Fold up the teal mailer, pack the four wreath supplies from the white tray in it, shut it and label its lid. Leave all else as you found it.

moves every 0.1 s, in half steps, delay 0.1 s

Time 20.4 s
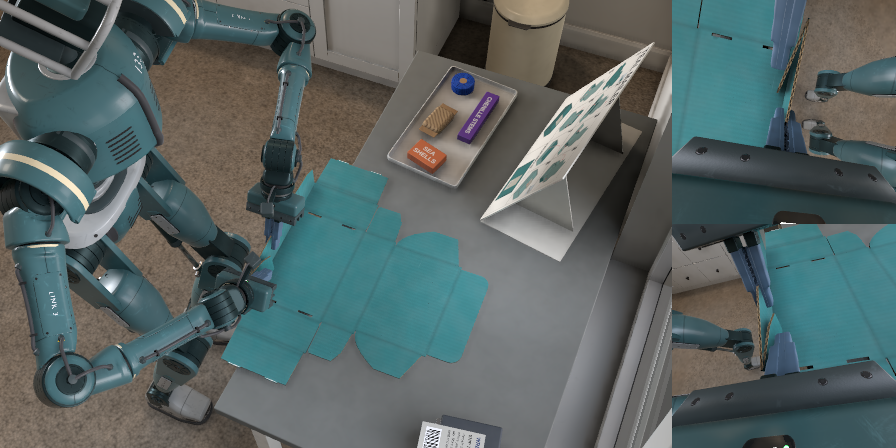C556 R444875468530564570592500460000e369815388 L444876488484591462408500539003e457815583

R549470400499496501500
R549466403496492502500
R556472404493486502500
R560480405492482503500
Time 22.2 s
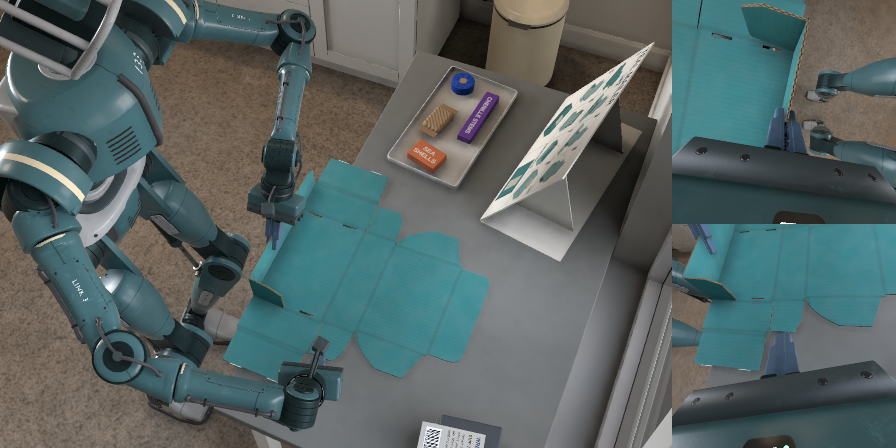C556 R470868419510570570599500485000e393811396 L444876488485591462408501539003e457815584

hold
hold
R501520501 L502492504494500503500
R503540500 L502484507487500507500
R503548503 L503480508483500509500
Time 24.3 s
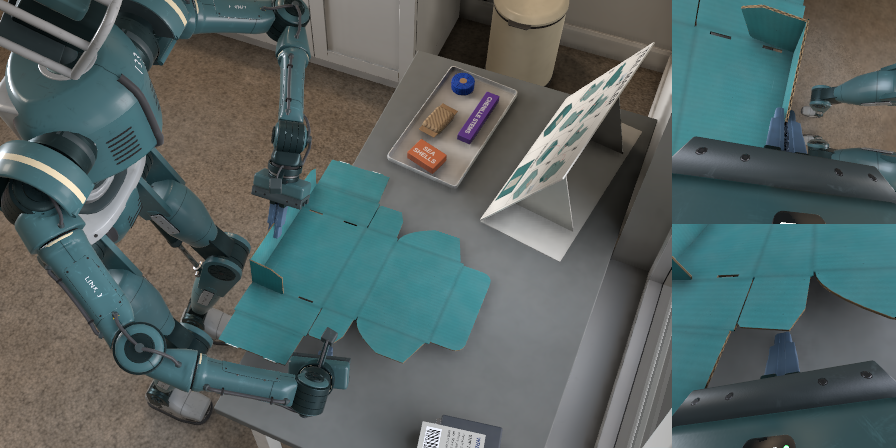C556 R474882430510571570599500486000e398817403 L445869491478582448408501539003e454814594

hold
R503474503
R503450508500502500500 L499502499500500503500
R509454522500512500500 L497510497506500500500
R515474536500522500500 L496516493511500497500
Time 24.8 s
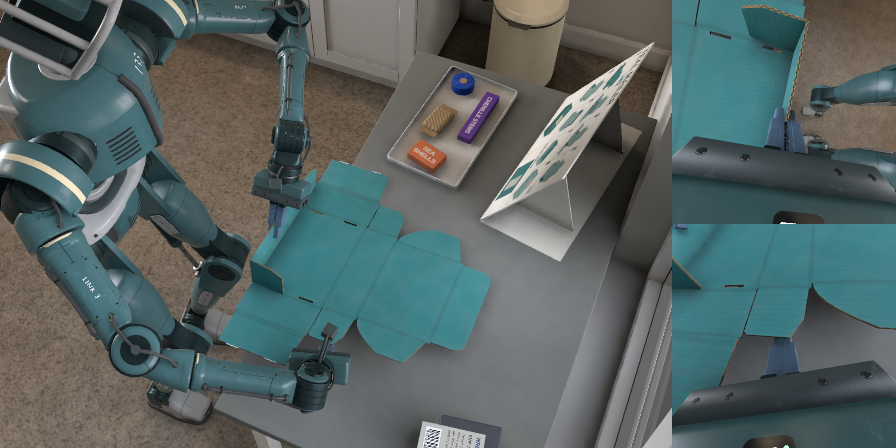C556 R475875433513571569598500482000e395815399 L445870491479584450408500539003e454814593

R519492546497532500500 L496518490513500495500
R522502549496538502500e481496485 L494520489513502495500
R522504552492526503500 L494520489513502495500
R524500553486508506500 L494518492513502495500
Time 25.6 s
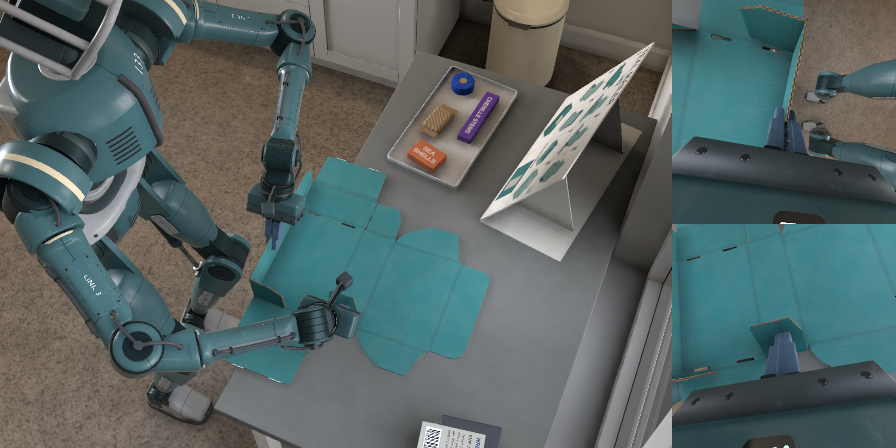C556 R483879453522583551592500460000e401814403 L444876488484591461408500538003e457815584

R507530515487500505500
hold
R500502500
hold
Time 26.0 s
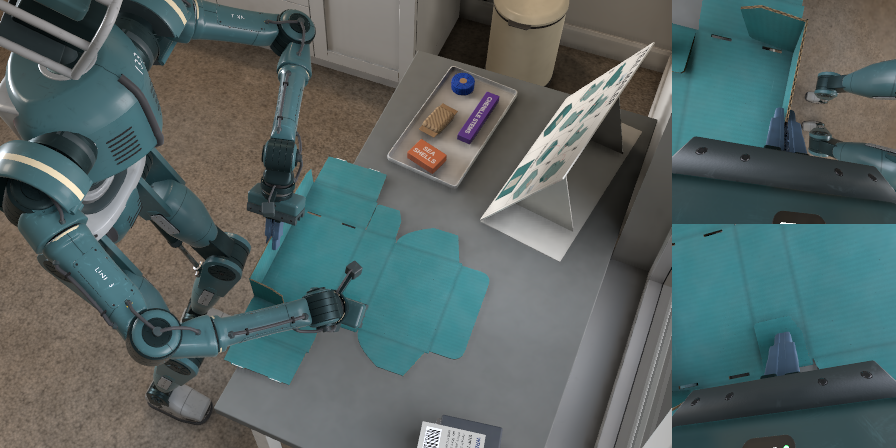C556 R484883455520586546592500460000e404814406 L444876488484591461408500538003e457815584

hold
R508488486513522504500
R518474473526542505500
R522470468531550508500e474500478
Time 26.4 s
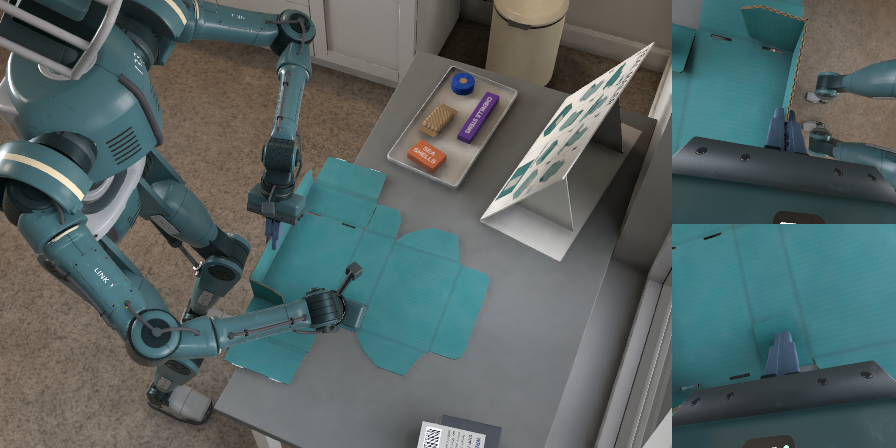C556 R486880452526582550585506447000e402815404 L444876488484591461408500538003e457815584

R525478474533550509500
R528488477533548512500
R529494478534546513500
R529494481537546513500
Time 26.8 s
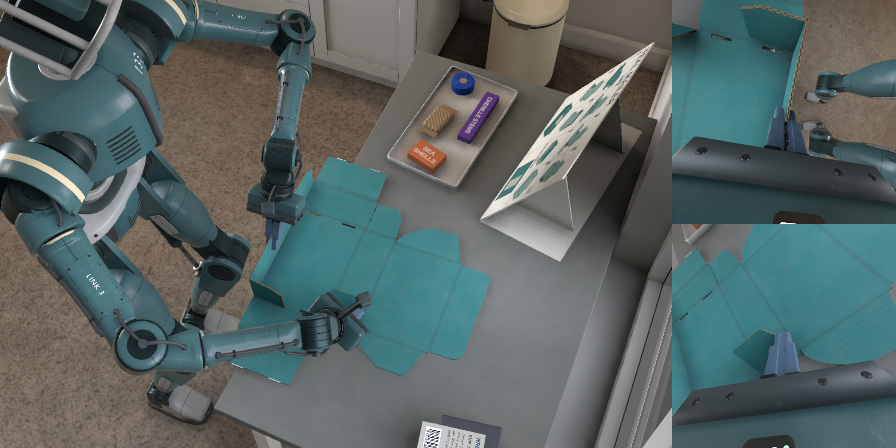C556 R492877447539571558559529425000e398817403 L444876488484591461408500538003e457815584

R528494482536544512540
R514492491533532512540
R501490501530522509540
R493490507530518509540
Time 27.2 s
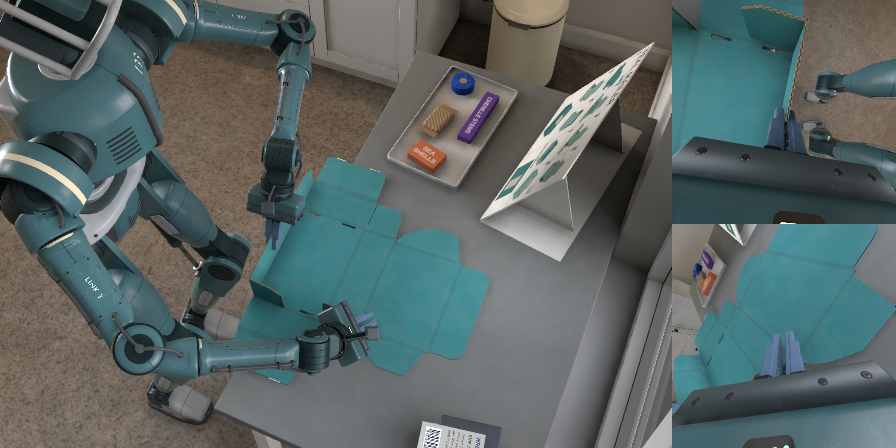C556 R495875445548561563537550422016e396821404 L444876488484591461408500538003e457815584

R492488509530516509540
R493488507528516508537
R492490509527516507500
R482494510517510505500
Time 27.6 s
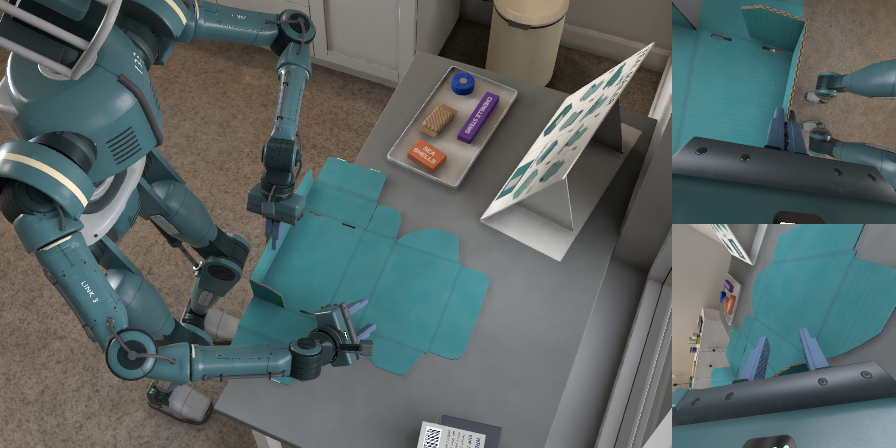C556 R493873447554549569523570433056e391824403 L444876488484591461408500538003e457815584

R471494513506502500500
R464486515500492489500e467500479
R459474514500482477500e466504484
R458468512501476470500e466510489
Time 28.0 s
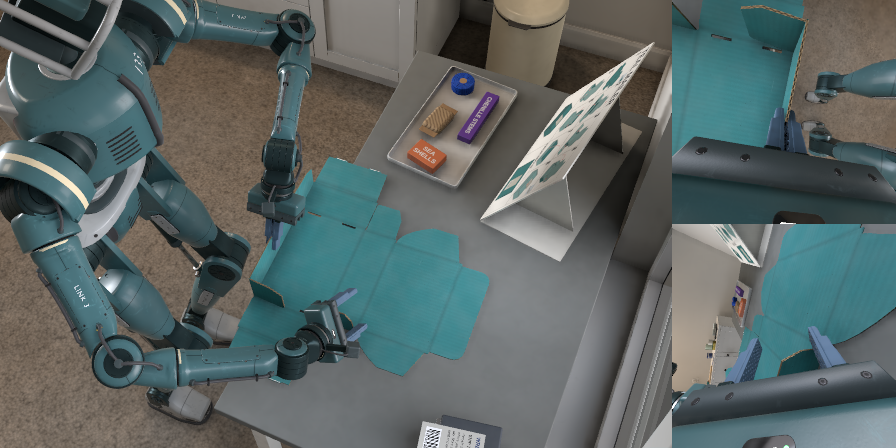C556 R487870449554544571528571435067e384825400 L444876488484591461408500539003e457815584

R455466515501472467500
R451470517502472466500
R447476515502472466500
R442484520501474465500
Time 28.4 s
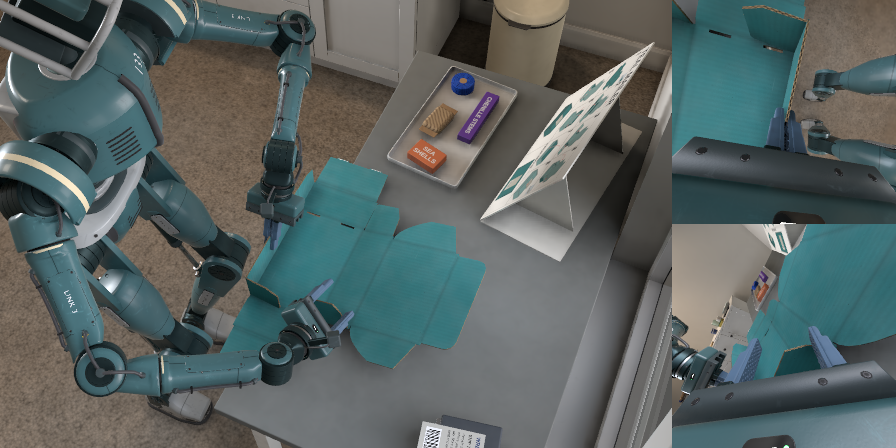C556 R476863452548529583560558445067e377828399 L443876489482591463409498541003e457815583

R444490521498476462500
R441498521495478462500
R442504520492480462500
R445516520489482462500
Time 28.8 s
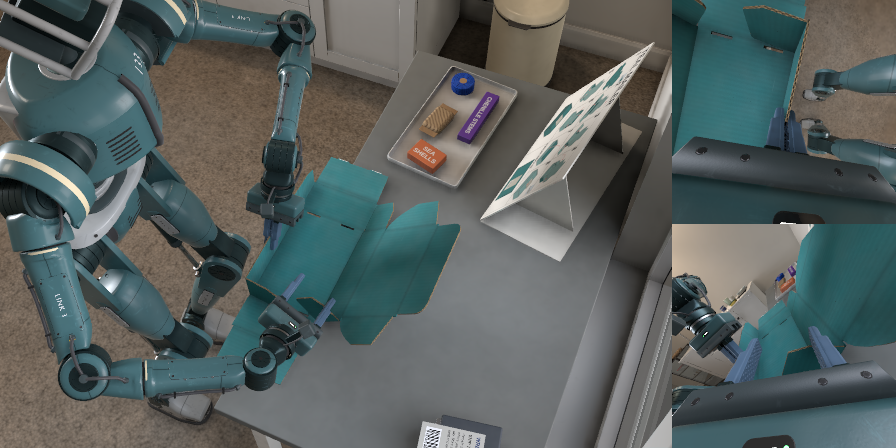C556 R465861456542519588581534453067e368832399 L443876489482591463409498541003e457815583

R448522519488484463500
R448530519487486465500
R456536516485490469500
R473534510490494482500
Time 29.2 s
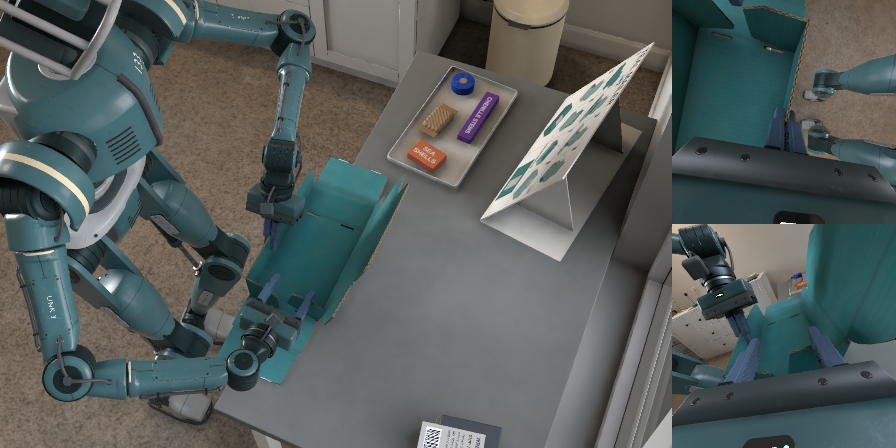C556 R455865459539516590591505459066e361835401 L443876489483591462409499540003e457815584

R490528504496498496500
R500520500
R499520499
hold
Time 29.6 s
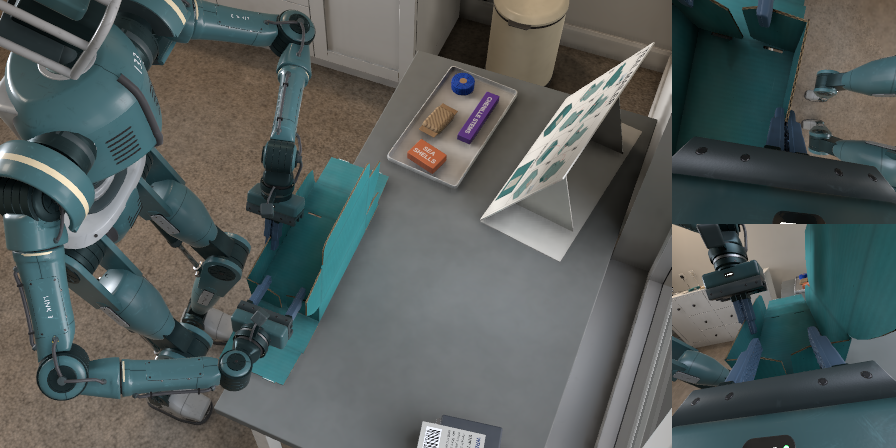C556 R453866460539515591592501460065e360836402 L443876488484591463408500540003e457815583

hold
L501500499500500500500
hold
hold
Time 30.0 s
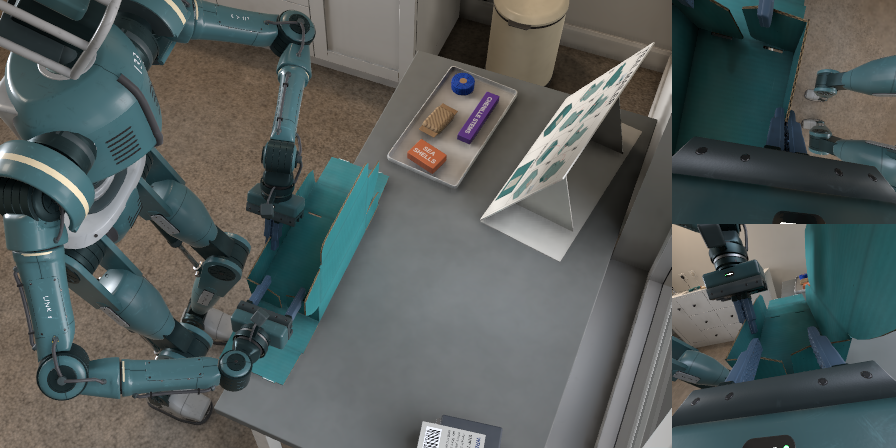C556 R453866460539516591592501461065e360836402 L443876488484592463409500541003e457815583

hold
L501502499500500500500
hold
hold
R503516497
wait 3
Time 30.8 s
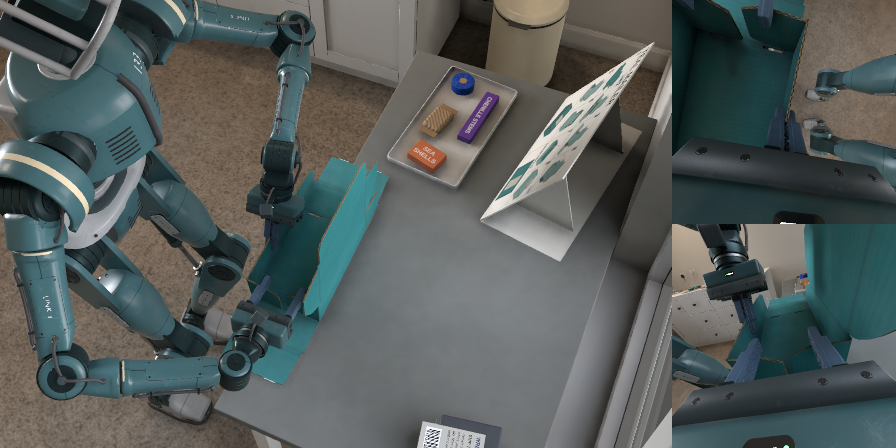C556 R453867460539516591592501461066e360836402 L443877488484591463409501541003e457815583

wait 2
R500520497497502506497 L503498500499498501515
R500522497 L503494500499496501500
R499520499
L503492503
L510460518
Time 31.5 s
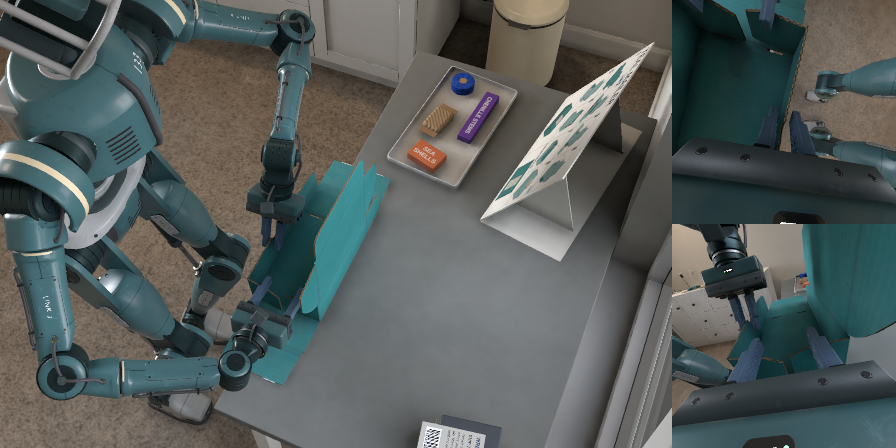C556 R453867460539516591592501460062e360836402 L444876488484591462408500539018e457815584

L521428539
L548444563499500501500
L574476579
L588492587499498501500
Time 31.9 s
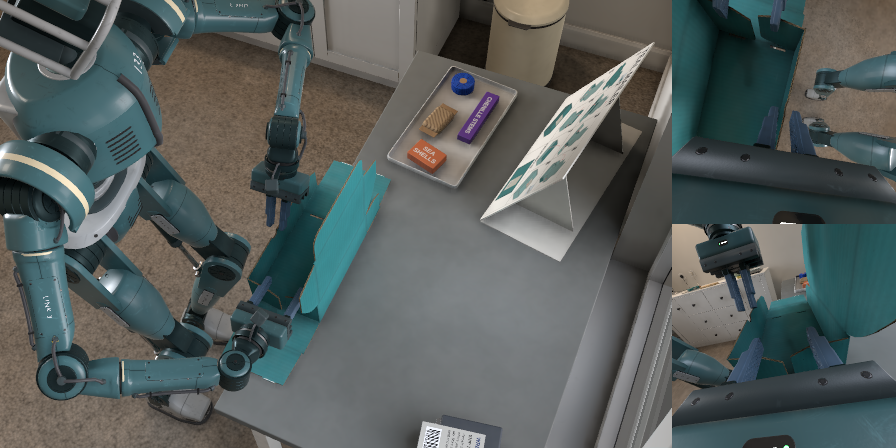C556 R453867460539516591592501460062e360836402 L451864499484591461408500539018e456807597

L591496587497498500482
L593500576494498500500
L596506562492496503500
L600514543486494506500
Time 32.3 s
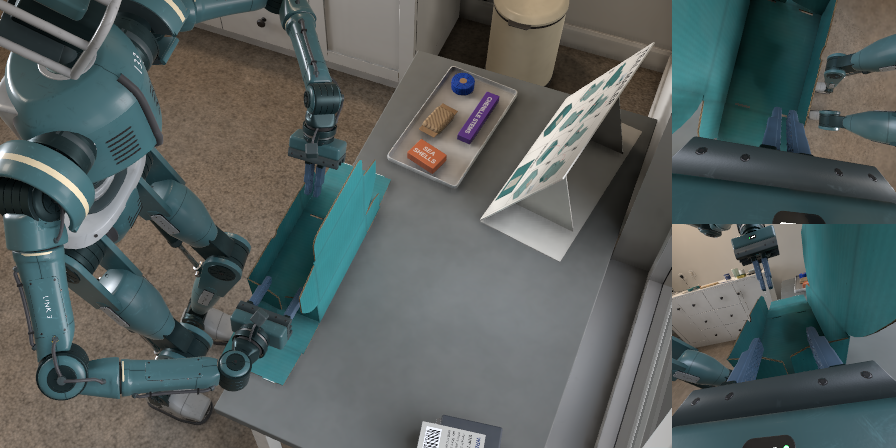C556 R453867460539516591592501460062e360836402 L471864517484589458407501537000e450803609

L604518525483492506500e504508490
L601520511486494506500e516512469
L596518498489496503500
L589516485493496502500
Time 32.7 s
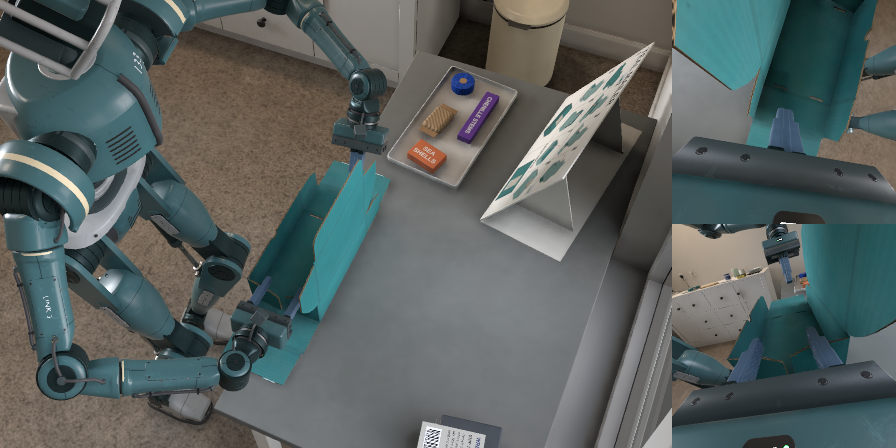C556 R453867460539516591592501460062e360836402 L495868521482582446405500533000e453806603

L577516474
L555530469
L525548471501498499500
L487546482497486500500
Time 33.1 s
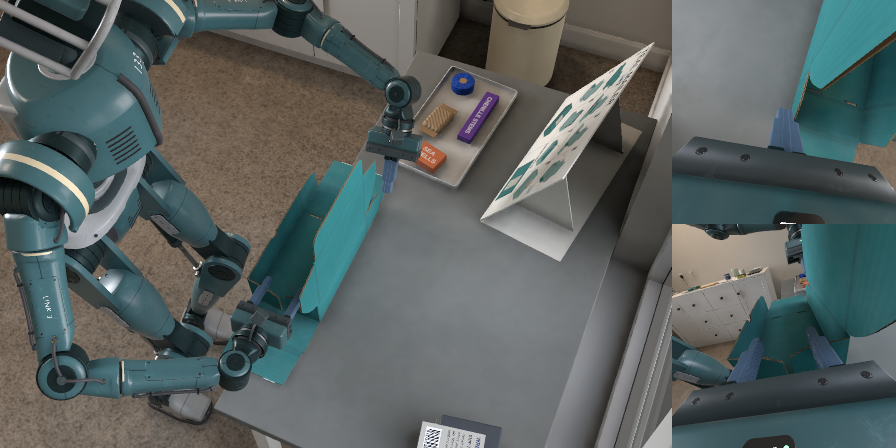C556 R453867460539516591592501460062e360836402 L506874516482582445405500531000e457810589

L457532490494470500500
L446514501496452502500e464494584
L446502507500440503500e465478583
L448496502502438507500
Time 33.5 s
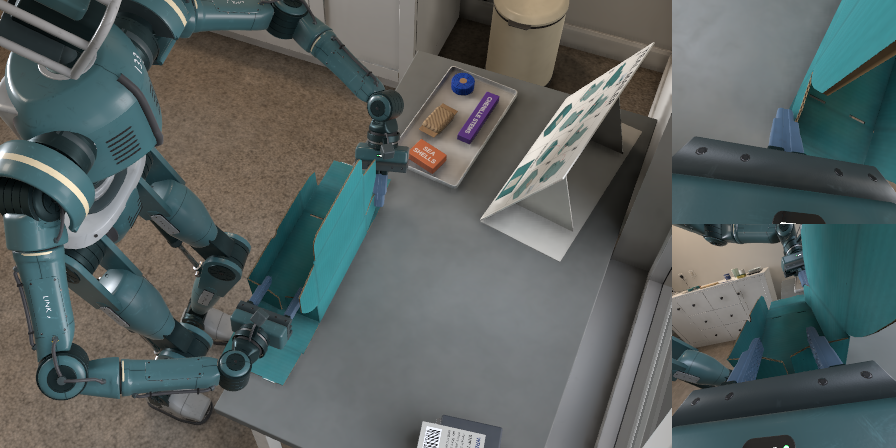C556 R453867460539516591592501460062e360836402 L496878516501581441400501499000e451810603

L450496488500442511500
L453496480503444514500e480518515
L458496471505440518500e477552495
L464496463506432523500e482566472
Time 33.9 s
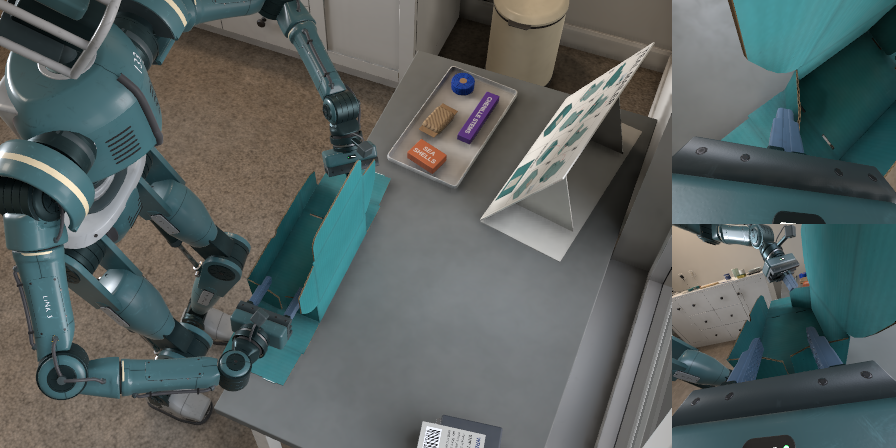C556 R453867460539516591592501460062e360836402 L487877513517583446408494462000e446814608

L472496451503428523500e495562451
L480496440499428518500
L496496432496434510500
L517496430494446500500
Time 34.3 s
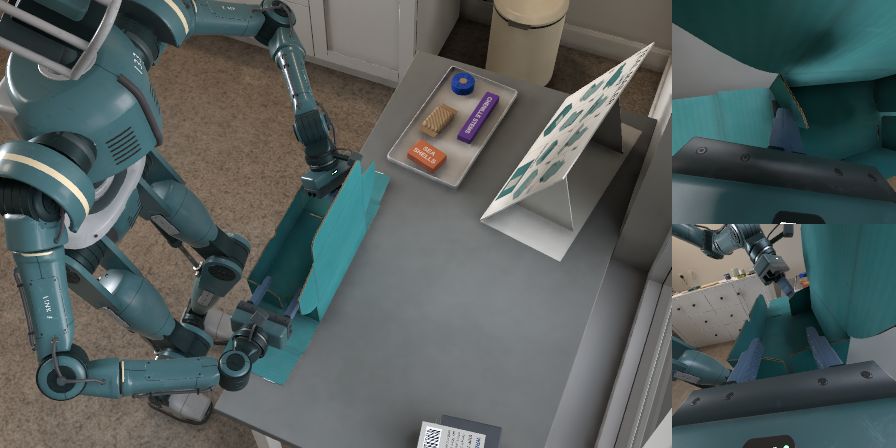C556 R453867460539516591592501460062e360836402 L481876502530586459441484421000e445826594

L524498446496464496500
L514500474
L506500494
hold
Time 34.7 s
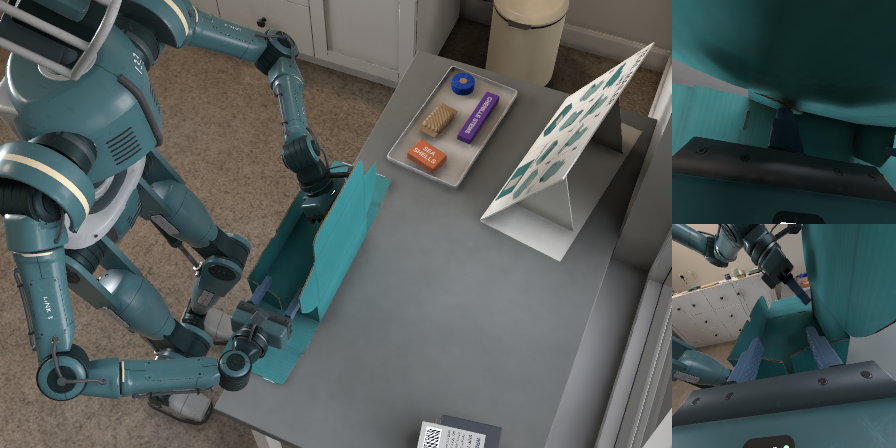C556 R453867460539516591592501460062e360836402 L484876493540585465459483411000e446830586

hold
hold
L487488543496504513500
L469472584492508528500
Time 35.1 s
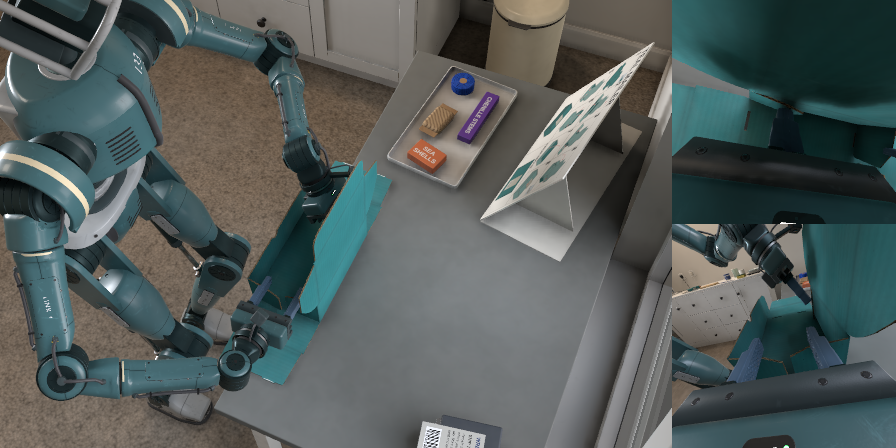C556 R453867460539516591592501460062e360836402 L483873499534586463458478412000e446829589

L454460600492510534500
L447458596494510535500
L443468597495512537500
L440482597495512537500
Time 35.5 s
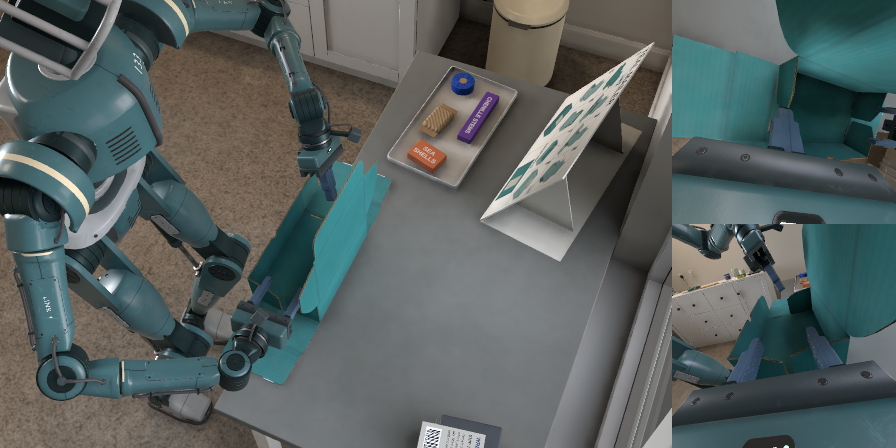C556 R453867460539516591592501460062e360836402 L473866518511590457459465416000e440818611

L435498585498510531500
L435512568498508523500e459452560
L446536539
L466552512500502506500
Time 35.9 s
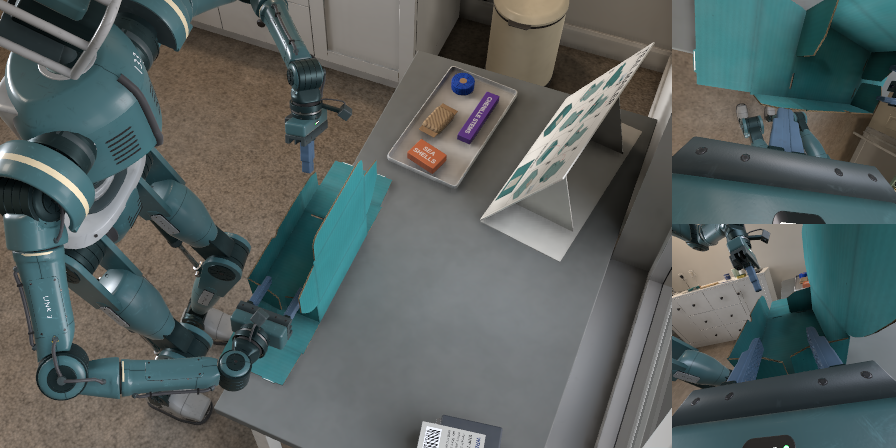C556 R453867460539516591592501460062e360836402 L459870533494589455461457419000e432809624

L504546487502502504500
L539528471503502503500
L556512459507502504500
L553504451510504507500
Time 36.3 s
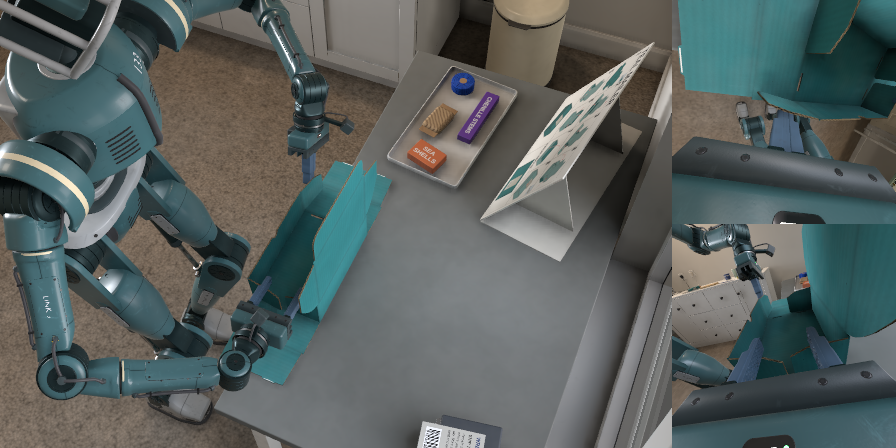C556 R453867460539516591592501460062e360836402 L465876528491590458461458418000e436816617

L536502440509506508500
L514500433509506508500
L487500432510504507500
L468500438510504507500
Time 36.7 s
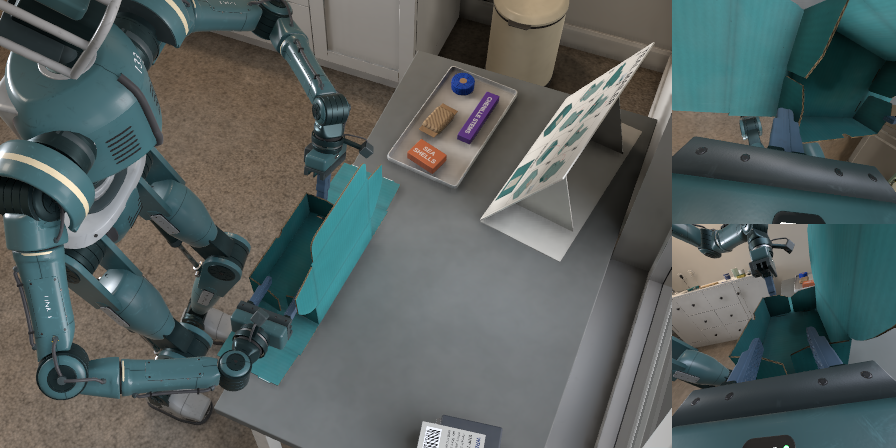C556 R453867460539516591592501460062e360836402 L468876514484592465460461417000e445822601

L445500453506504506500
L437502473504502504500
L457502490
hold
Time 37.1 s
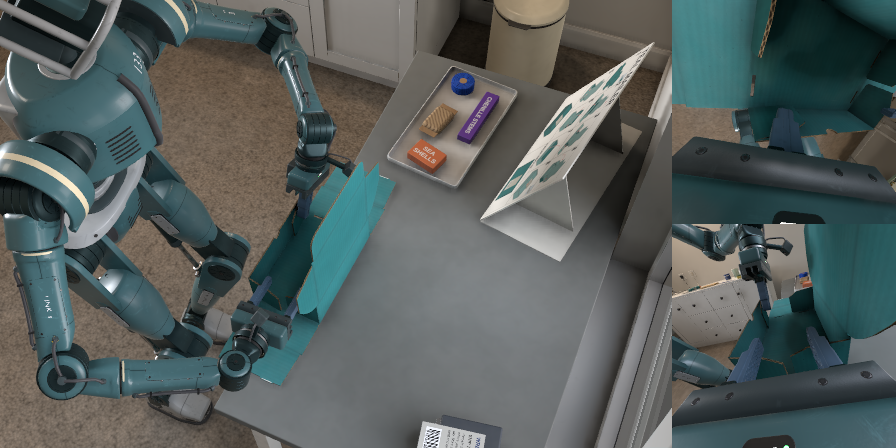C556 R453867460539516591592502460062e360836402 L457876507481593469460463416000e446825596

hold
hold
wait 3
L503502500
hold
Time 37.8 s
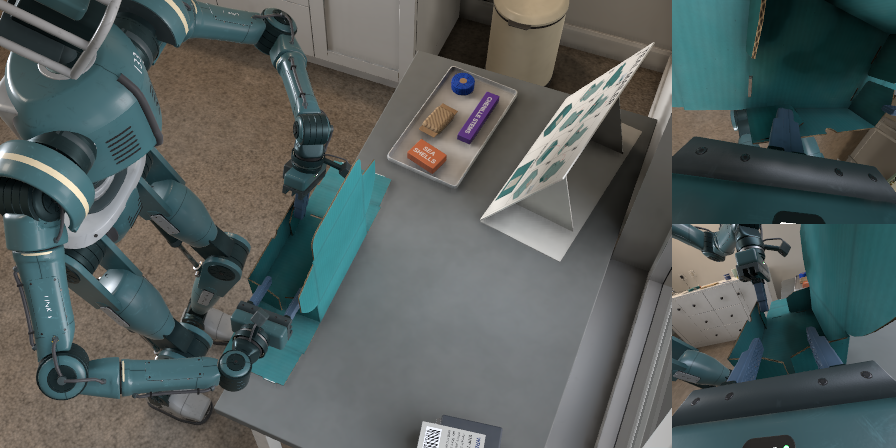C556 R453867460539516591592502460062e360836402 L457876507480593468460463416000e446825596

hold
hold
L531478514496496499500
L561454531489494497500
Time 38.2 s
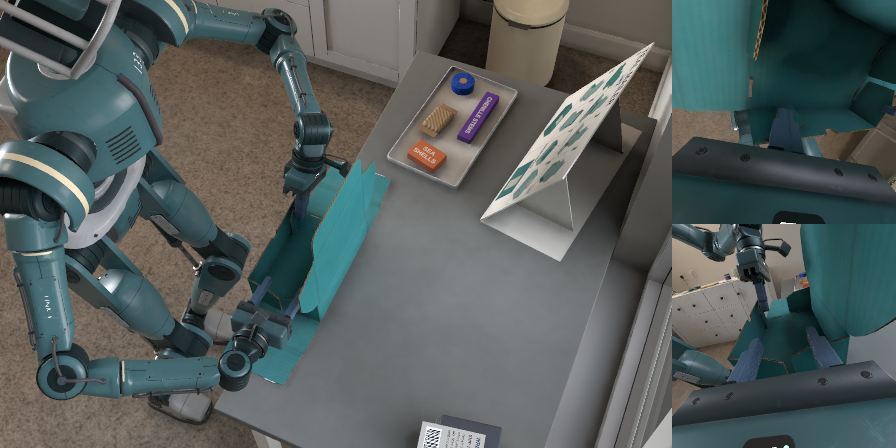C556 R453867460539516591592502460062e360836402 L462872509482592466461461416000e446824597

L561442555482490496500
L541448573476488496500
L533480584472488495500
L533516590473488493500e437462589
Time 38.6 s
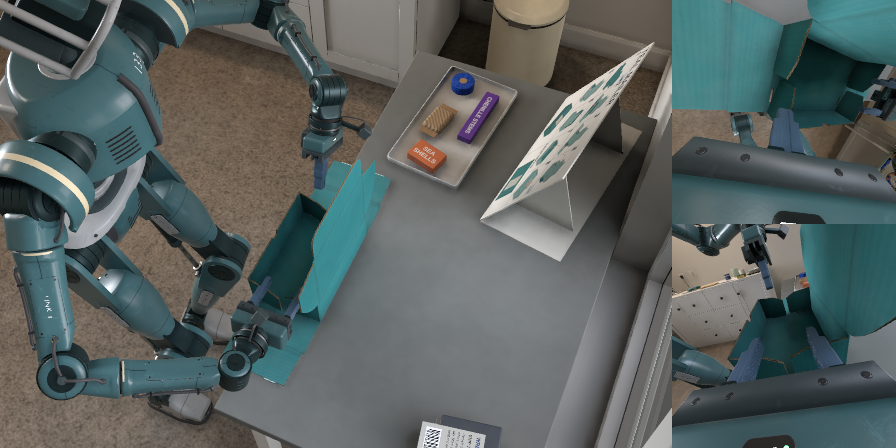C556 R453867460539516591592502460062e360836402 L470865523488586450466449421000e438816615

L533534593474488495500e438460576
L532534591474488495500
L530534593473488493500
R500518500497500503510 L532540591473488493500
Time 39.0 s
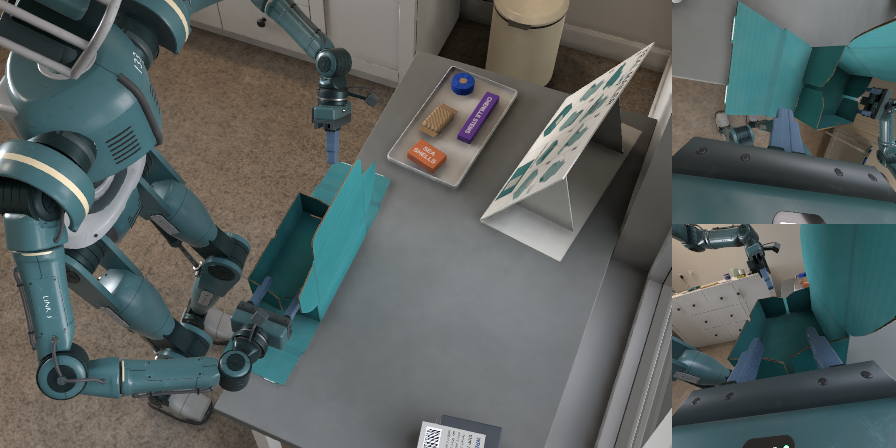C556 R453867460539516591592502460062e360836402 L477872544496575434470436429000e426808628

R503518503 L534558577473488493500
R504522507 L532576553476490493500
R507526510 L520584519484494496500
R507526510 L505578489
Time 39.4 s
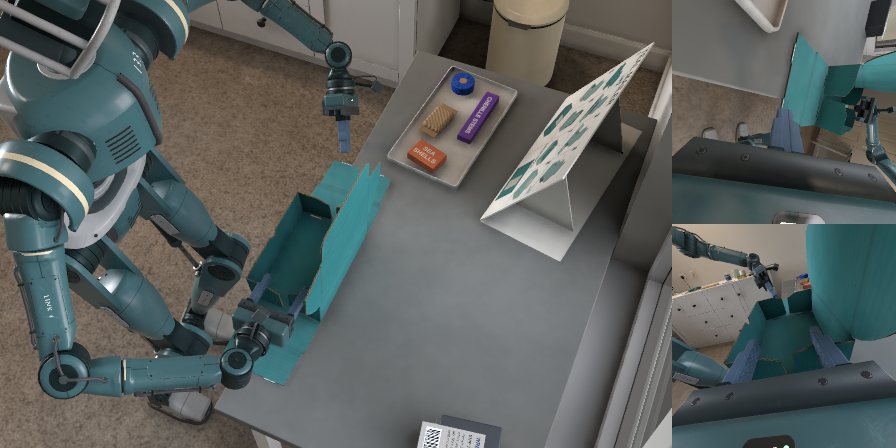C556 R454867462539515591592501461071e361837403 L482886556504562422472426439000e421816627

R506526508 L491554461
R506524506 L483528451
R504524501 L487510468500500500500
L495502487
